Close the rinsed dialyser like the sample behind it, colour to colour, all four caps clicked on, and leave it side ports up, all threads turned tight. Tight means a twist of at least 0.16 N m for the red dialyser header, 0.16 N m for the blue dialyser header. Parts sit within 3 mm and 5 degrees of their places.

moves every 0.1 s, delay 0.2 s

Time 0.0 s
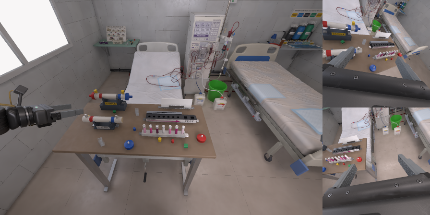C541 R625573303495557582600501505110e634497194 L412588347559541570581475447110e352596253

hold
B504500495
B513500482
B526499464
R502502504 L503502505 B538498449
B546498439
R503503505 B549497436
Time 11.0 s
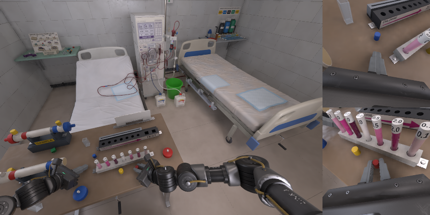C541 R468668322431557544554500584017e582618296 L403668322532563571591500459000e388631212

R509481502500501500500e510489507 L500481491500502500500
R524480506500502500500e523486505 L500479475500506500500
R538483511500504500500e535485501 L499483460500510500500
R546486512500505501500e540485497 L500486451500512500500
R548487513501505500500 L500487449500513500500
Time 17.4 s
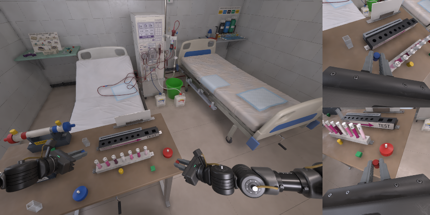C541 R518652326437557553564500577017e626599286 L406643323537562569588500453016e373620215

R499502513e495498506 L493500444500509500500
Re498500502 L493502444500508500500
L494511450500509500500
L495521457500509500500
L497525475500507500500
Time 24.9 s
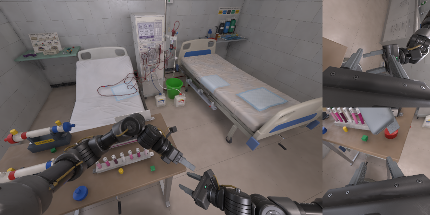C541 R526656303437557552564500577055e636607265 L531638312574564478531438428069e426613317

L494504510504497515500e514462524
L492505513505496515500e513462521
L488505517505495515500e512461519
L485505521506494515500e512463516
L482506524507492515500e510463514
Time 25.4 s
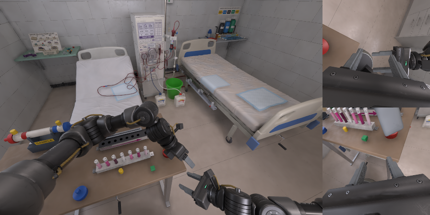C541 R526656303437557552564500577055e636607265 L529640317555582485549454426069e432597327

L480506527508491515500e510462512
L478507530509490514500e507459511
L477507531509490513500e509459509
L477512530509490512500e510467506
L479519527509489510500e512477503
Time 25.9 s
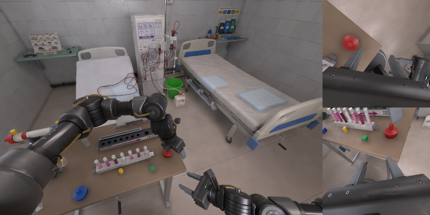C541 R526656303437557552564500577055e636607265 L517644332529595505571482432069e438572336

L484525521507489507500e511488501
L492525511503490503500e509502499
L498519504501493500500e504507499
L499510500e502505499
L499502500500499500500e500501500
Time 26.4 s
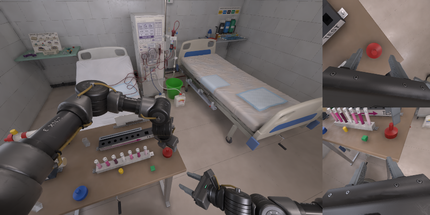C541 R526656303437557552564500577055e636607265 L510654343515597519583499444069e443567336

Le500500500
hold
hold
L500505499497500502500
L500510499493500505500
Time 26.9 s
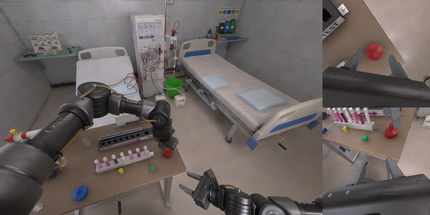C541 R526656303437557552564500577055e636607265 L509656343514597520585498447069e443568336

L499515499490500508500
L499517499489500509500
L500517499490500507500
L499517499493500504500
L499517499497500502500
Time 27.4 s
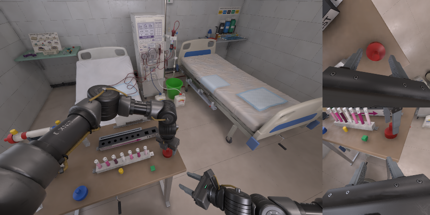C541 R526656303437557552564500577055e636607265 L509663342503600505585500447069e450571335

L499516500499500501500
L499510501
L500504500
hold
hold
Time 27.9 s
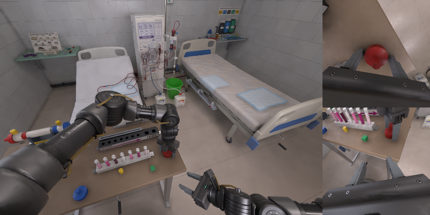C541 R526656303437557552564500577055e636607265 L509670342500600500585500447069e455575333

L500499500500500500481
hold
L500500500
hold
hold
hold
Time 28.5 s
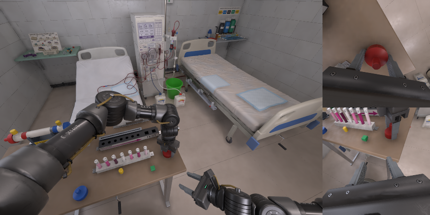C541 R526656303437557552564500577055e636607265 L509670342500600500585500447055e455575333

L500498499500500500494
L499489499
L498478497e494480504
L493468490e492468507
Re500498503 L488462483500500500500e488459507
L485461478e484460505
L485462478e487458502
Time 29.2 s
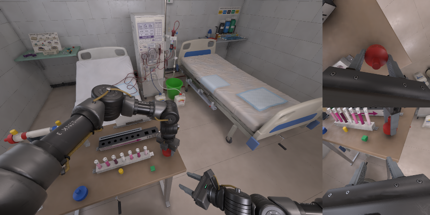C541 R526656303437557552564500577055e636607265 L508662340500600500585500447055e453568335

L487471481e490469501
L491479487e493480500
L496489493
hold
hold
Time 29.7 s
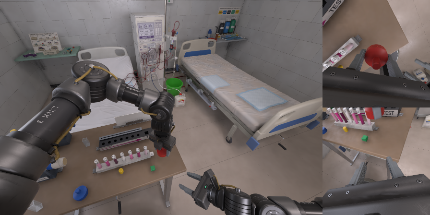C541 R526656303437557552564500577055e636607266 L501645331500600500585500447055e446550337

hold
hold
B500500494
B500500484
B500500472
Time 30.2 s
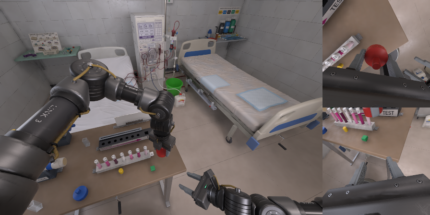C541 R526656303437557552564500577055e636607266 L501644330500600500585500447055e446550337

B500500461
R502500499 B500500451
B500500442
B500500436
R500499500 L501500500 B500500429
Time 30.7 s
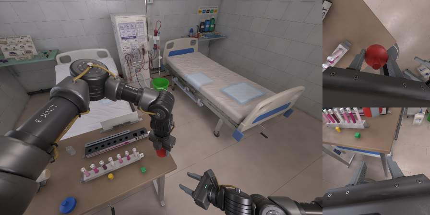C541 R526656303437557552564500577055e635607268 L501644330500600500585500447055e444550335

B500500426
B501500422
L500499499 B501500420
B500500422
R500500499 B500500424
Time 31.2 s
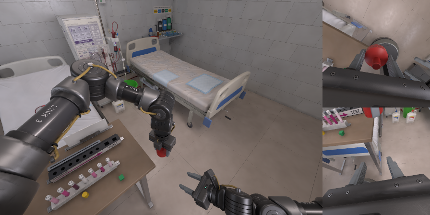C541 R526656303437557552564500577055e636607266 L501644330500600500585500447055e446550336

B500500428
B500500433
B500500440
L499500500 B501500449
B501500459
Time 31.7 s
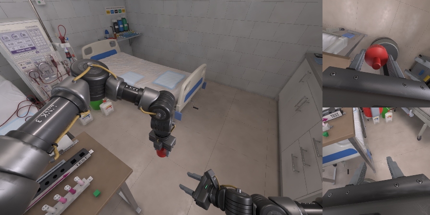C541 R526656303437557552564500577055e636607266 L501644330500600500585500447055e446550337

R499500501 B500500469
L498500500 B500500480
R498500500
B495500499
B484500501
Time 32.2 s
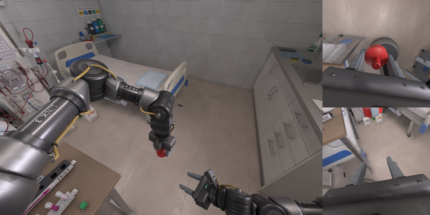C541 R526656303437557552564500577055e636607266 L501644330500600500585500447055e446550336

B472500501
B460500502
B451500503
L499498497 B442500503
R499499499 B438500503
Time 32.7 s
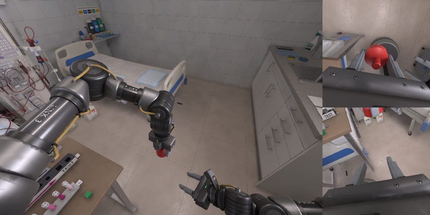C541 R526656303437557552564500577055e636607268 L501644330500600500585500447055e446550339

B436500502
B435500501
B437500501
B443500501
B449500501
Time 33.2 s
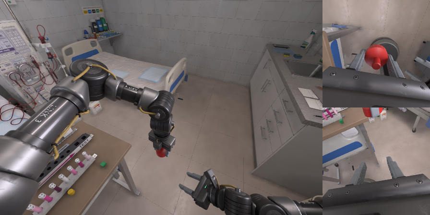C541 R526656303437557552564500577055e636607269 L501644330500600500585500447055e446550340

B459500500
B469500500
B482500500
B493500501
B500500504
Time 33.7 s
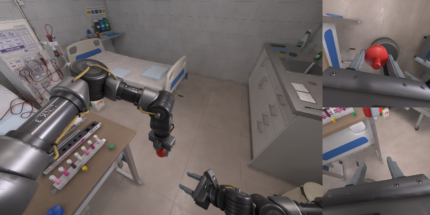C541 R526656304437557552564500577055e636607268 L501644331500600500585500447055e446550339

B501500510
B501500517
B500500525
B500500533
B499500541
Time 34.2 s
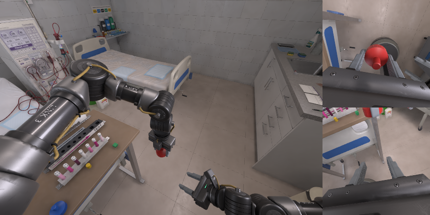C541 R526656303437557552564500577055e636607264 L501644330500600500585500447055e447550337

R499500501 L499501501 B500500547
B500500553
L498500500 B500500558
B500500563
R499500499 B500500568
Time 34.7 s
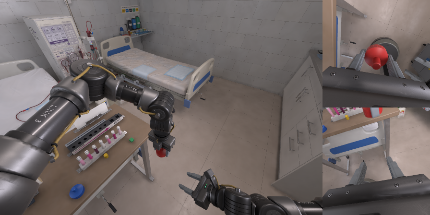C541 R526656303437557552564500577055e635607266 L501644330500600500585500447055e446550336

B500500572
B500500577
B500500580
B499500581
B499500582
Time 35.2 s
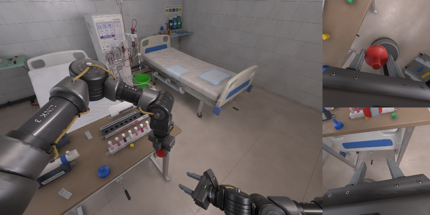C541 R526656303437557552564500577055e635607266 L500644330500600500585500447055e445550336

B500500585
B500500585
B500500585
B500500583
B500500582
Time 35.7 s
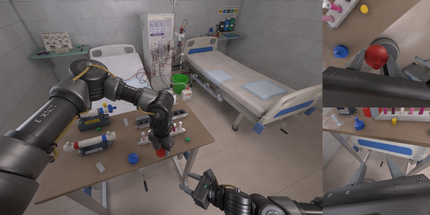C541 R526656303437557552564500577055e637607262 L500644330500600500585500447055e449550338

B500500579
B500500577
B500500573
B500500568
B500500563
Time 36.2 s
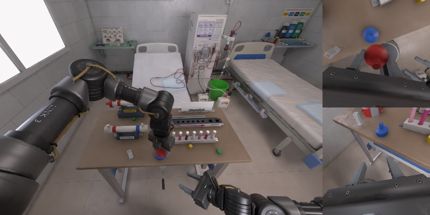C541 R526656303437557552564500577055e637607262 L500644330500600500585500447055e449550338

B499500558
B499500553
B500500547
B500500540
L501500501 B500500533
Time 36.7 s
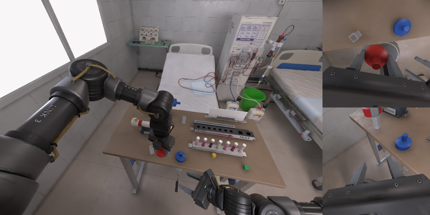C541 R526656303437557552564500577055e637607264 L501644330500600500585500447055e448550338

B500500527
L501499499 B500500519
B500500512
R501499499 B500500505
L501500500
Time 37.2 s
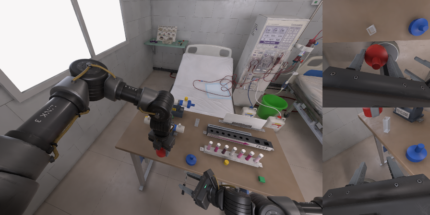C541 R526656303437557552564500577055e636607266 L501644330500600500585500447055e446550337

R501500500
hold
hold
hold
R497499510493509505500 L496493506500484497500
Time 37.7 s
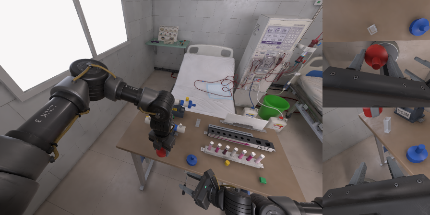C541 R526656303437557552564500577055e636607266 L501644330500600500585500447055e446550337

R495498522485518511500 L492486513499468493500
R491496535481525515500 L487480520497456489500
R488495545479530517500 L484477524495450487500
R487495548479533519500 L483474526492448486500
R488495549480534520500e472491539 L483471527489447485500e444500491
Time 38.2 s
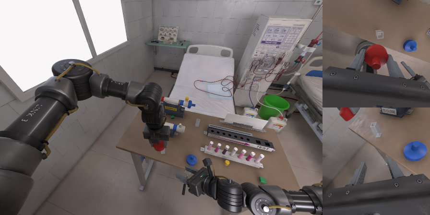C541 R523655317444559557582532548055e629606276 L496636338514599500599486504055e428550337

R489494549481534521500 L483470527486447485500e447500488
R489494550482534522500 L483469528484448484500
R488494549484535522500 L483470528481450484500
R488495548485535523500 L482470528478452484500
R488495548487534524500 L482469528476453484500
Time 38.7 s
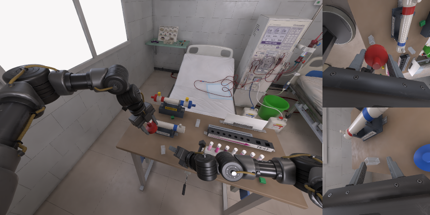C541 R517653341458562566574566486055e617604291 L488622351539592502553476581055e406551332

R489495548488534524500e462519509 L482469528473454484500
R490494545490534525500e461519507 L483469528470456484500
R490494543491534526500 L483469528467458484500e482505490
R492496533493529523500e467517499 L483470527466460484500e486504491
R495497522495523519500 L484470526464462484500
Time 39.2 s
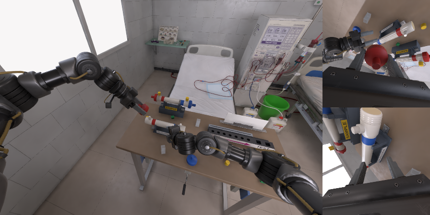C541 R511649366475563574514578439055e597611297 L478605366563578503470521593055e389555324

R498497511498513512500 L486473524461464485500
R500500503 L491479521460466487500
L501489516464470490500
R501500500500500500500 L508499510469476494500
L507502505482487497500
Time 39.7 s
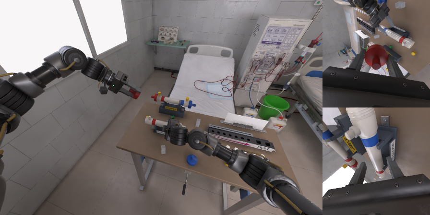C541 R509649375481563576479573435055e587617296 L471591379580560504441577523055e385558322

hold
hold
L500500499500500500500
L500500499
hold
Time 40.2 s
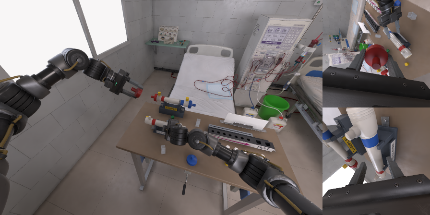C541 R509648375481563576479573435055e587617296 L473592381582557504443582495055e388561323

R500501501
R498505507501500500500
R496510514502500499500
R496513518
R496514518
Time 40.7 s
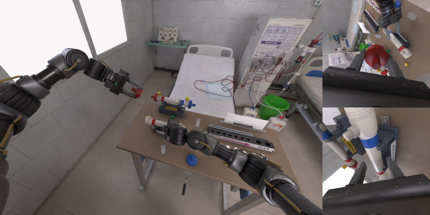C541 R508650377481562576479573435055e586617297 L473592381582558504443582495055e387562323

R497512516
R497510513
R498506507
hold
hold
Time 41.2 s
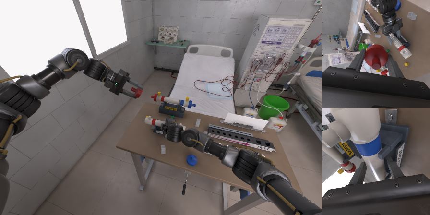C541 R506657385481561577480574436055e580614300 L473592381582558504443582495055e387562323

hold
R500500500500500500460
R500500500500500500460
R500500500501500500460
hold
R500499499500500500461
hold
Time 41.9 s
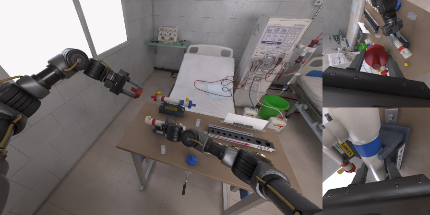C541 R506657386481561577480574436039e580614300 L473592381582557504443582495055e387562323

R500498500 L499499500499499500500
R500488500 L496496500495496500500
R500477500501500501500 L493494500491493500500
R500469500503499503500 L498498500488491499500
R499467500506498506500 L505503500488492499500
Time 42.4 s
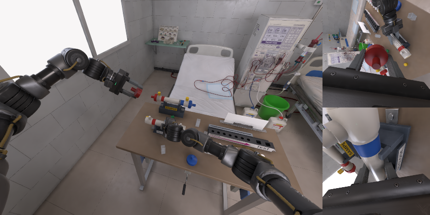C541 R506654385481561577480574436037e581613300 L472591381582558504443581489055e387561322

R499469501510497509500 L507504500493495500500
R499473502513497511500e521492500
R499475502514496512500
R498474501513496512500
R498474500513496512500
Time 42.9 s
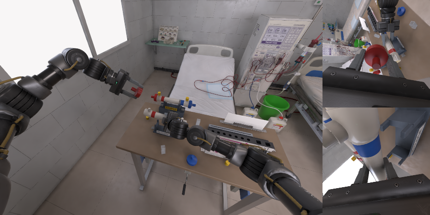C541 R505639386472547583472579445037e588611300 L473592381581558505445579473055e388563323

R499474500514496511500
R500474500514496511500
R500475500513496512500
R499475500513496512500
R499476500512497511500
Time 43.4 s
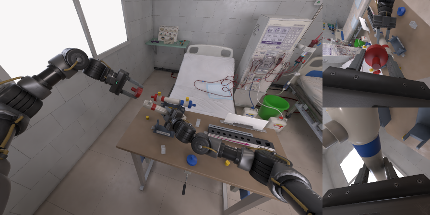C541 R505625386457516589457583464037e594613297 L473592381582558505445579473055e388563323

R500481499510497508500
R500487499507498506500e499501499
R501493500
R500497500501500501500
hold
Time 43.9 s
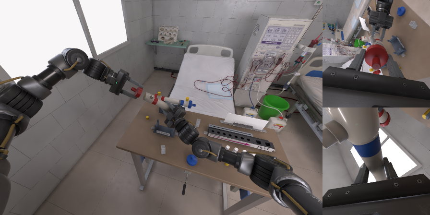C541 R505615386451493587445580476037e594615296 L473592381582558505445579473055e388563323

hold
hold
L500499499
hold
L499499499
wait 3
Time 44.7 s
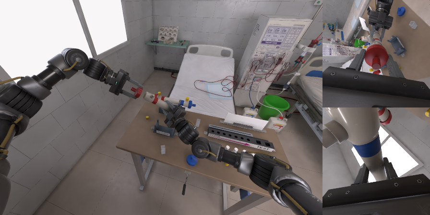C541 R505615386451493587445580476037e593615295 L473592381582558505445579473055e388563323

L506504500498500499500
L512507501497500499500
L513508501496499499500
L510506501496498500500
L508506500496497500500
L508505499497497500500
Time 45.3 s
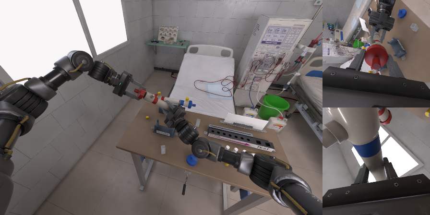C541 R504615386451493587445580476037e593615295 L477595381582557503447578468055e391565325

L508505499497498500500
L508505500501501500500
R500500500498498500500 L505503500517512500500e499496500
R498499499495495500500 L503501500535524501500e496491499
R497498498493494500500 L501500499544530501500
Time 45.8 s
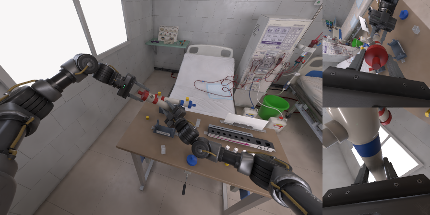C541 R505615387451493587445580476037e594615295 L481597382582557503447578468055e393566326

R497499498493495501500 L501500499545531501500
R497499499493495501500 L502500499546532501500
R497499499493494501500 L502500499546532501500
R498498499493494500500 L502500499547533501500e496487498
R498498498493495500500 L501500499546533501500
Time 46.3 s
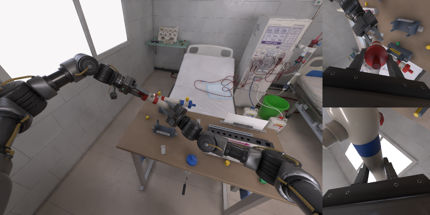C541 R505616386444504583448576461037e598610297 L481597382582557503452565559055e391561325

R497499498493495501500 L501500499545532501500
R498499499494494501500 L501500499546532501500
R498499499494494501500 L502500499546532501500
R498499498493494500500 L501500500546532501500
R498499498493494500500 L501500500545531502500
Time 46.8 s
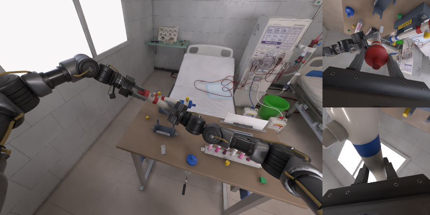C541 R504616386436515575453570446037e603603300 L481597382582557503509482598055e389554324

R498499498493494500500 L501500500546531502500e500487499
R498499498493495500500 L501500500545531501500
R498499498494495500500 L501500500545531501500
R498499498494495501500 L501500500546531501500
R498499498493494501500 L501500499546531501500e499486498
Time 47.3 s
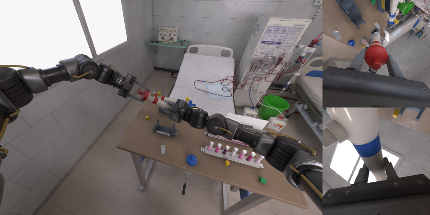C541 R504616386430525567459562434037e604597303 L481597382582557502553423536055e389548324

R499498498493494500500 L501499500546531501500
R499499498493495500500 L501499500545531501500
R498500498493495501500 L501500500545531501500
R498500498493495501500 L501500500545531501500
R499499498493495500500 L501500499546532501500
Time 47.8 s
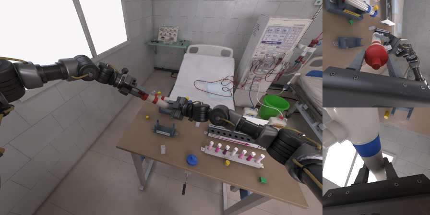C541 R504616385425533558465554424037e605592305 L481597382582557503550431448055e390543323

R499499498493495500500 L501500499546532501500
R499499498493495500500 L501500499546532501500
R499499499493495500500 L500499500545531501500
R499499499493495500500 L500500500545531501500e504493501
R499499499494496500500 L501500500543529501500e501500501
